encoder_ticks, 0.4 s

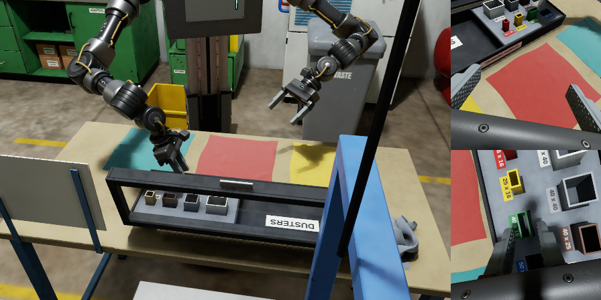R joints 52 32 -58 80 -71 -18 51, 573 -189 118, 15 39 -91, 93 -36 0, 29. L joints 30 53 -43 119 -48 -6 56, 458 168 219, 27 -77 -57, -94 -34 0, 110. Torso joints 937. Base. Camera 1502 -243 884, -79 16 -60, 20 98 0
2644,2417,1389,2961,1238,1842,2632,29,2386,2649,1556,3397,1503,1984,2686,110,937,0,0,2048

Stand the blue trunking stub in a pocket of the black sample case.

2602,2528,1430,3011,1248,1879,2629,32,2386,2649,1556,3397,1503,1984,2686,110,937,0,0,2048
